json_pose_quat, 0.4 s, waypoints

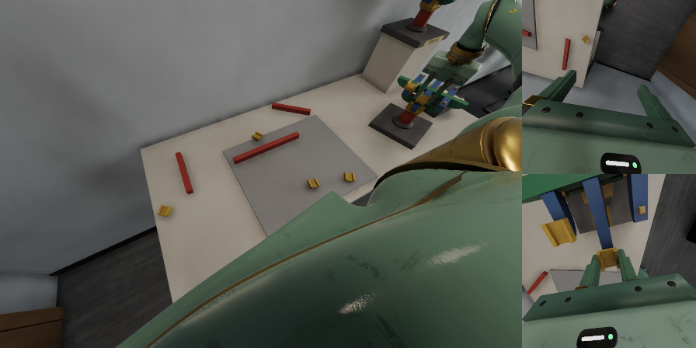R 239 -792 207, 0 -1 -100, -99 -16 0, 31. L 470 249 440, 0 0 -100, 0 100 0, 110. Base. Head -34 59. Camera 116 -39 576, 43 -29 -85, -57 -82 0
{"right": {"position": [0.239, -0.792, 0.207], "rotation": [0.005, 0.761, -0.649, 0.004], "gripper": 0.031}, "left": {"position": [0.470, 0.249, 0.440], "rotation": [0.001, 0.001, -1.000, 0.000], "gripper": 0.110}, "base": [0.000, 0.000, 0.000], "head": [-0.601, 1.024]}

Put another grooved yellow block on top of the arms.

{"right": {"position": [0.239, -0.794, 0.201], "gripper": 0.000}, "left": {"position": [0.471, 0.249, 0.440]}}
